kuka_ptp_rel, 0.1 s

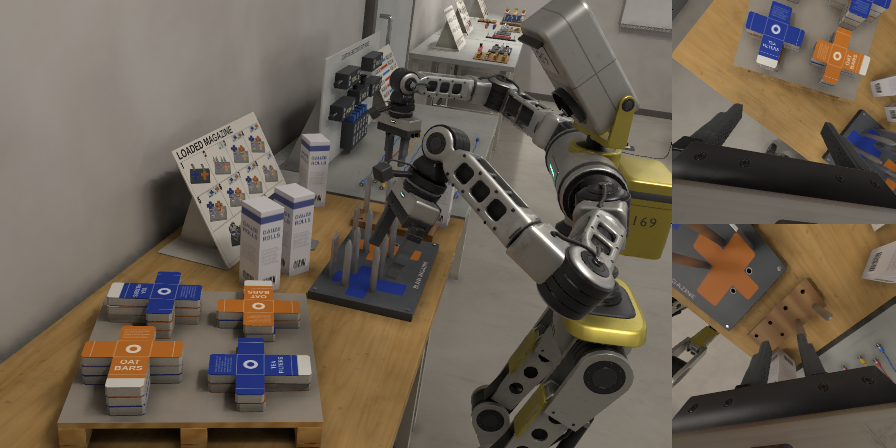R joints 107 59 -98 93 -81 96 -19, 461 -321 203, 0 1 -100, 80 -60 -1, 36. L joints 79 77 -51 116 -99 104 -126, 416 382 265, 35 13 -93, 34 -94 0, 110. Torso joints 429. Base. Camera 358 1423 771, 13 -91 -40, -98 -18 9

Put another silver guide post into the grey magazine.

R: PTP_REL {A1 -0.60, A2 0.88, A3 -0.11, A4 -1.00, A5 -0.62, A6 -0.37, A7 -1.91}
